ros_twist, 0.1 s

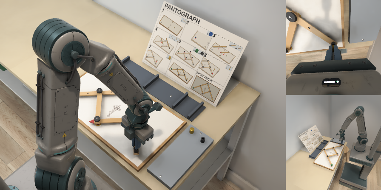R 340 -24 882, -9 1 -100, -9 -100 0, 6. Camera -96 -452 1853, 49 44 -76, 65 -76 -2

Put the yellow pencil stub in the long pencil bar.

twist: {linear: {x: 0.000, y: 0.000, z: 0.000}, angular: {x: 0.00, y: 0.00, z: 0.00}}
gripper: {position: 0.016}
